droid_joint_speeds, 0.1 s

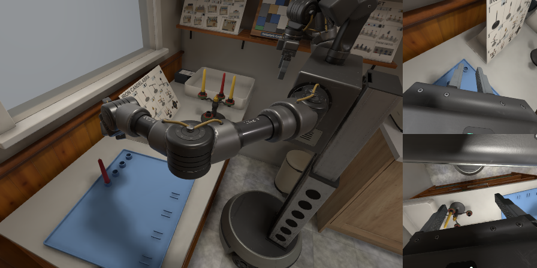R joints 153 3 -84 124 -47 53 -138, 210 15 462, 0 0 -100, -26 97 0, 110. L joints 94 67 -99 79 -43 20 -107, 646 484 237, 56 -43 -71, -60 -80 1, 29. Torso joints 764. Base. Camera 73 863 766, 37 -67 -64, -84 -54 8

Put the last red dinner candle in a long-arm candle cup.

[0.00, -0.01, -0.01, -0.01, 0.00, 0.00, -0.01, 0.00, -0.08, -0.06, -0.09, -0.79, 0.01, 0.43, -0.39, 0.74, 0.000, 0.000, 0.000, 0.00]
